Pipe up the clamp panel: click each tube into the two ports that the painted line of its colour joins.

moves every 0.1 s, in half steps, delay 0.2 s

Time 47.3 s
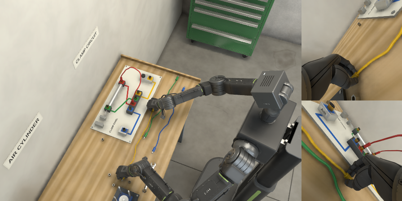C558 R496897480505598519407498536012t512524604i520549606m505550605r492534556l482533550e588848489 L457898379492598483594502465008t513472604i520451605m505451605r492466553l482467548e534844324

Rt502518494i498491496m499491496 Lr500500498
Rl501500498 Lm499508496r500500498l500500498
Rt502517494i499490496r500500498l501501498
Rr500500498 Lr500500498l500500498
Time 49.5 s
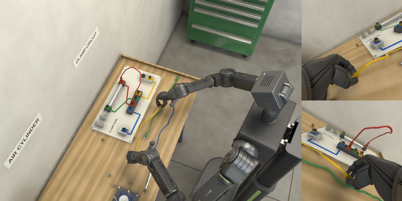C558 R510882479486597479417499555008t512527604i521548606m504547605r491536547l482535543e607852505 L474882403504597525598500482008t512472604i519451606m505451605r491465547l482466543e537847324

R545468499470520523500 L553468565538488496500
R542470498471518522500 L550470563535488495500
R538474499476514521500 L545472556532488498500
R531480499482512517500 L537478545527490497500
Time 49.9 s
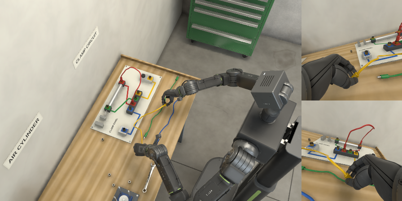C558 R516877478471589466423499564008t512527604i521548606m504547605r491536547l482535543e616855507 L482877414505589545599500489008t512472604i519451606m505451605r491465547l482465543e539851325

R522486500486508512500 L528484532521494498500
R513492498491506508500 L518490519512496499500
L508496509
R503498498
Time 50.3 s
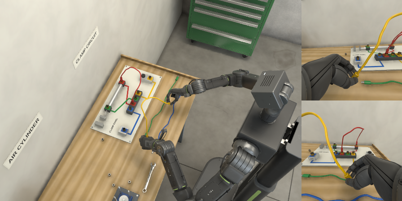C558 R521873478458580458429500570008t512527604i521548606m504547605r491536547l482535543e624859508 L489872423503580560600500496008t512472604i519451606m505452605r491465547l482465543e542857329

hold
hold
hold
hold
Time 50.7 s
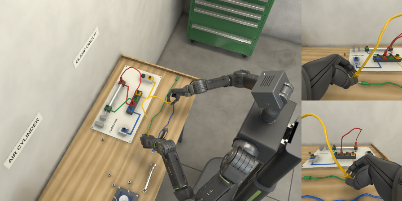C558 R521872478456579457430500571008t512527604i521548606m504547605r491536547l482535543e625859508 L489872424502579562600500497008t512472604i519451606m505452605r491465547l482465543e543858330

R503498501 B501499501
B503493504
B506484509
B509474515
B513465520
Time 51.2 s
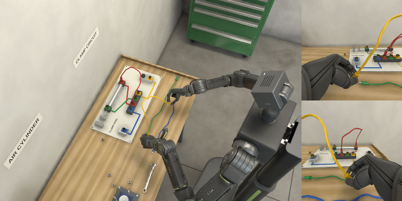C558 R521872478456579457430500571008t512527604i521548606m504547605r491536547l482535543e625859509 L489872424502579562600500497008t512472604i519451606m505452605r491465547l482465543e543858331

Rt502518494i497491496 B517457524
B520450528
B522445532
B524442535
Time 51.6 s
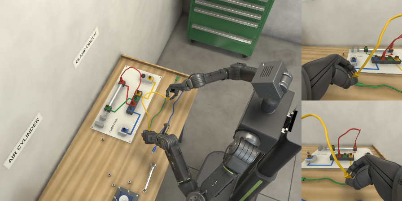C558 R520872487459579454426500567008t512527604i520548606m504547605r491536547l482535543e622859524 L491872432498579562600500503008t512472604i519451606m505452605r491465547l482465543e550858341

B525439536
L503498501 B525438536
B525439535
B524442534
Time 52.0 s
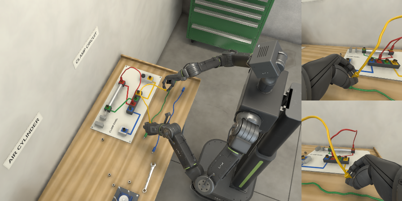C558 R515872502464579450419500559008t512528604i519549605m504547605r491536547l482535543e613859549 L492872444492579561599500513008t512472604i519451606m505452605r491465547l482465543e561858360

Lt500483494i499510496m500507497r500499500 B522447532
B519452528
B516458524
B513466519
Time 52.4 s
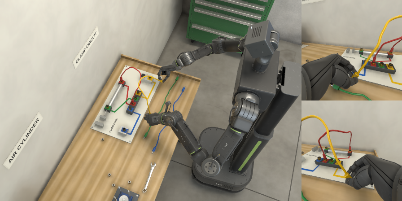C558 R508872519470579446413500549008t512528604i519549605m504547605r491536547l482535543e599859579 L492872459485579560597500524008t512472604i519451605m505451605r492465547l482465543e571858385

B510476514
B506485509
hold
hold
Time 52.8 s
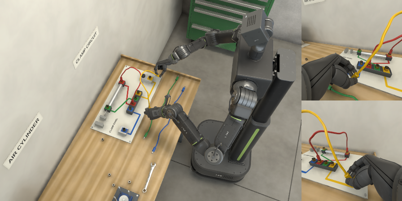C558 R505872527472579445410500545008t512528604i519549605m504547605r491536547l482535543e593859588 L492872466482579559596500529008t511472604i520452605m505451605r492464547l482465543e573858393

Lt503483494i499508497
hold
hold
hold
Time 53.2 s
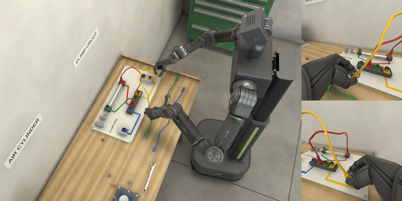C558 R505872526473579445410500544008t512528604i519549605m504547605r491536547l482535543e593859589 L492872465482579559595500530008t511472604i520452605m505451605r492464547l482465543e574858394

Rt501518493i499491497m501493497
hold
hold
hold
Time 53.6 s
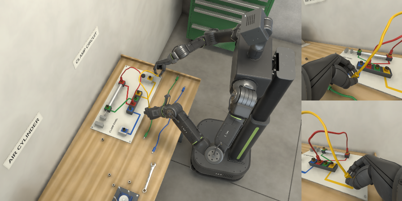C558 R504872527473579445410500544008t512528604i519549605m505547605r491536547l482535543e593859589 L492872466482579559595500530008t511472604i521452605m506451605r492464547l482465543e574858394

hold
hold
R501498502497500502500 L500498507504498502500t504483494
R498498504493502504500 L497498514508498504500
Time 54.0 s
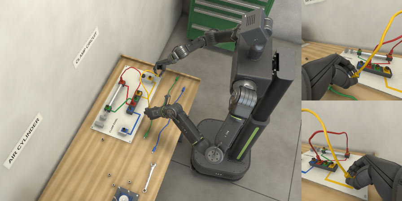C558 R504872527473579445410500544007t512528604i519549606m506548605r491536547l482535543e593859589 L492872466482579559595500530008t511472604i521452605m506451605r492464547l482465543e574858394

R496500508487504509500 L491500526514496507500
R492500513480508513500 L487500538520494508500
R488500515474510515500 L482502548527490511500
R487502516469510518500 L480502557533488514500
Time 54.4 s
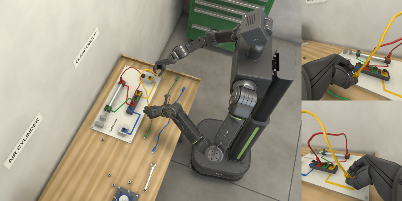C558 R503872527469575441411499545007t512528604i519549606m506548605r491536547l482535543e594860589 L490872469479575563595501532008t512472604i521451605m506451605r492464547l482465543e574860396

R485502517467510520500 L478502561536488514500
R485502517467510520500 L476502562536488514500
R485502517467512520500 L476502562534488515500
R484502516468512521500 L475504563534488515500
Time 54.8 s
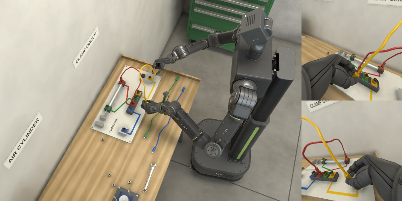C558 R500872530457556429414499552007t512528604i519549606m506548605r491536547l482535543e602865588 L485872481467556576592501539008t512472604i521451605m506451605r492464547l482465543e577871410

R484504516468512521500 L476506564534488515500
R484508516472512519500 L474510566532486515500
R484514516477512516500 L476514564525488512500e511522596
R486520512482510512500 L476520562518488509500e500512579
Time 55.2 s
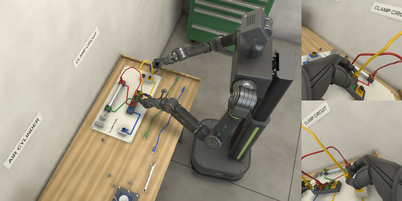C558 R496872533446536424418500558007t512528604i519549606m506548605r491536547l482535543e607871583 L480872493457535583589500546008t512472604i521451605m506451605r492464547l482465543e580878427

R491522508487508509500 L481522551514492507500
R495522503 L487520538i497509497
R497516502498504504500 L493516522504498502500
R500512500 L496510512
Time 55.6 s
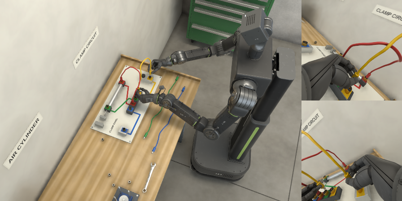C558 R494875535440525424421500562007t512528604i519549606m506548605r491536547l482535543e609874578 L476876502451525584586500550008t512472604i521451605m506451605r492464547l482465543e580879437

Ri499492497m498491496 L498506504500498500500
R502500499500500500500
R502498499 L502500499
hold
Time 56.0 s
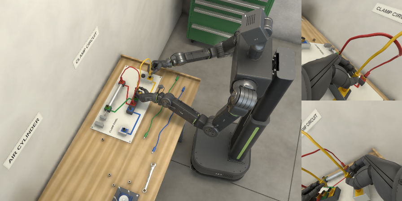C558 R493878535439524424422500563007t512528604i520549606m505548605r491536547l482535543e609875576 L475877504450524583586500551008t513472604i519451606m505451605r492464547l482465543e580880442

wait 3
L502498496
R502498496
hold
hold
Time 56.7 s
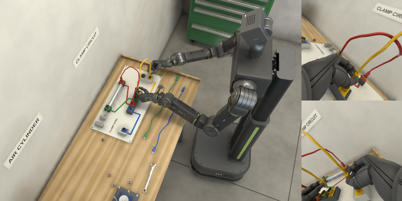C558 R493878535439524424422500563007t512528604i520549606m504548605r491536547l482535543e609875576 L475878504450525583586500551008t513472604i519451606m505451605r492464547l482465543e580880442

hold
R502500499504500495500 L502500499498500501500
R502500499508500490500 L502502499496500501500
R500502500509500489500 L503504501494500499500
R501502502509500489500e485486520 L503504501494500499500
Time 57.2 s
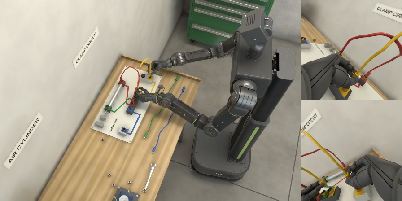C558 R493878535440526425422500563007t512528604i520549606m504548605r491536547l482535543e609875576 L475878504450525583586500551008t513472604i519451606m505451605r492464547l482465543e580880442

R501500502507500493500
hold
hold
hold
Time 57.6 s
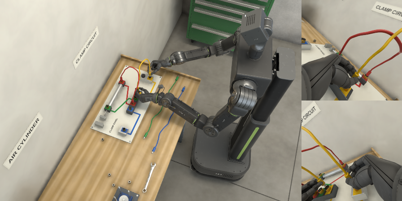C558 R493878535441533426422502563007t512528604i520549606m504548605r491536547l482535543e607873578 L475879504450527582586501551008t513472604i519451606m505451605r492464547l482465543e580880442

R501498497502498499500 L502498499499500498500
R501500497 L502500499
R501502497502500496500 L502502499499500498500
L502504499
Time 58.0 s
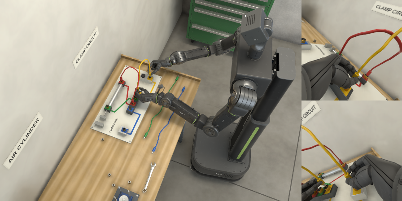C558 R493878535442535426422502562007t512528604i520549606m504548605r491536547l482535543e607873579 L475879504450528582586501551008t513472604i519451606m505451605r492464547l482465543e580880442

R503504498 L502506499499500498500
R503508498 L503508501
R502510499 L503508501
R502506499 L502506499
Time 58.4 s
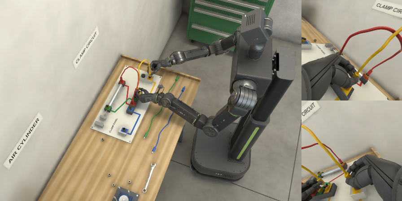C558 R493879535442536427422503563007t512528604i520549606m504548605r491536547l482535543e606873579 L475880504451529582586500551008t513472604i519451606m505451605r492464547l482465543e580880442

R502504499 L502504499t502484494i499511495
hold
Rt503516494m500490495
hold
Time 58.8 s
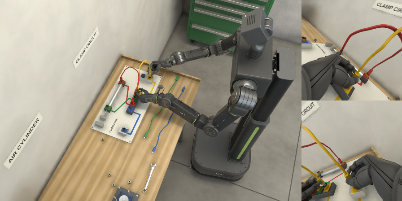C558 R493880535442536427422503563007t512529604i520549606m504548605r491536547l482535543e607873579 L475881504451529582586500551007t513472604i520451605m505452605r492464547l482465543e580880442

hold
R501504497t503524489i498488495m499487493 L500504500t502476489i497513494m499510495
R502508496t503527487i497487494m499486491 L500508500499500498500t502473488i496515494m499511495
R502514496t503528487i497485494m500485491 L501514502t502473487i496516493m499512494
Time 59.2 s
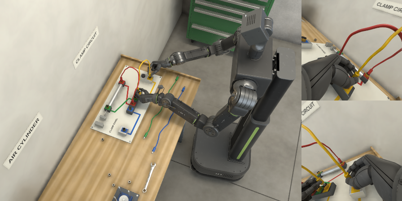C558 R493881535442536427422503563007t512529604i520549606m505548605r491536547l482535543e607873579 L475881504451529582586500551007t514472604i521451605m506452605r492464547l482465543e580880442

R501516494t502521492i498488496m501487494 L501518502498500497500t501479492i498512495m499509496
Rt500507498i500496499m497495498 Lt500493498i501505498m500503498
R499506498t499499500i500501500m497500500 L498508501498500497500t500501500i501500500m499500500
R500498500t499498500i500501500m498501500 L500500500t499502500i500499500m500499500
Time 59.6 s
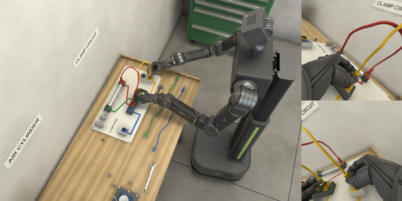C558 R493882535442536427422502563007t514530604i520549606m506549605r491536547l482535543e607873578 L475882504451530582586500551007t514471604i520450605m506452605r492464547l482465543e580880442

R500492500t498498500i500502500m499502500 L499492498t498502500i500499500m500498500
R502490499502498499500t499498500i500502500m499503500 L502488499498502501500t499502500i500498500m500498500
R502490499506496501500t499497500i500504500m498504500 L502488499494502502500t499503500i500497500m500496500
R502488496515492504500m499503500 L503488501484506506500m500497500
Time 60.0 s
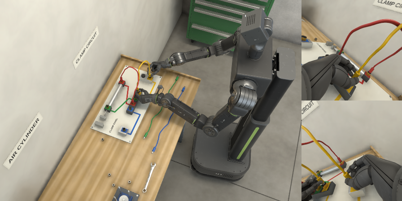C558 R493882535443536427422503562012t513526604i521552606m503551605r491536547l482535543e607873578 L474882504452532582586500551012t514474604i521448606m506450605r492464547l482465543e580880442

R499486496526488507500t500499500i500503500m500502500r500500501l500499501 L501486502474512508500t500501500i500498500m500497500r500500501l500500501e468486466
R498484494534484508500m502502500r500499504 L499482506466516511500t499500500m500498500r500500503l500501503e457480457
R498482494537482509500t500499500r500499503l500498504 L498482504461516510500r500501503
R498482494539482508500i499500499m502501500r500499506 L498480504461518510500t499500500i499499500r500503504l501501504
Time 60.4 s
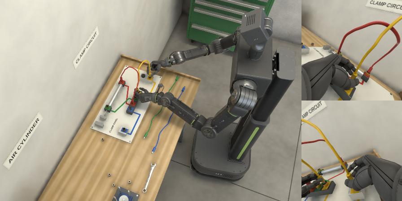C558 R493880534445543428419494558017t512524604i520555606m502554605r491535548l482535543e605871581 L475880504454539580588508547017t514476604i521446606m505446605r492464548l482465543e577879439

R500482493539482508500r500499504 L501480504461518510500r500502503l500500503
R500480493540482509500r500499504 L502480506462518511500t500501500r500500502
R499480491537482509500r500500502l501500501 L501482504462518511500r500500502l500500501
R498484494532484508500m501500500 L501484504468514510500l500500501
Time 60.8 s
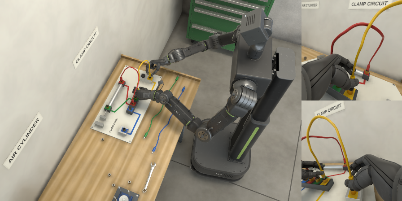C558 R492877533451557434414477545019t512524604i520555605m505555605r491534554l482533547e601866587 L474878505459555573591524533018t513476604i520445606m505445605r492467552l482466547e569874432

R499488496523488506500l500500501 L499488503476512507500r500500502
R501492497514492503500l500500501 L501492502486506504500r500500502l500500501
R503496498l500500501
Rl500500501 Ll501501501
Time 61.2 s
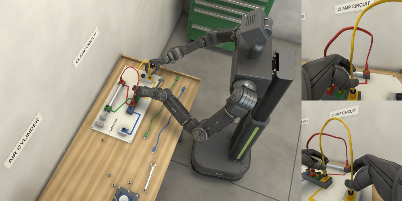C558 R492875533454567442411465531019t512523604i520555605m506555605r491534555l482533548e597860591 L474876506462567564592534519019t513477604i520445606m505445605r492466554l481466549e562869427

Rl500500501 Ll501501501
Rl500500501
Rt500502500i500498500m500497500l501500501 Lt500498500i500504500m500502500
R501498502t500504500i500496500m500495500 Lt500495500i500506500m500504500
Rm500495500 L501498497i500506500m500504500
R502498503t500503500i500496500m500495500 L501498494t500496500i500506499m500505500
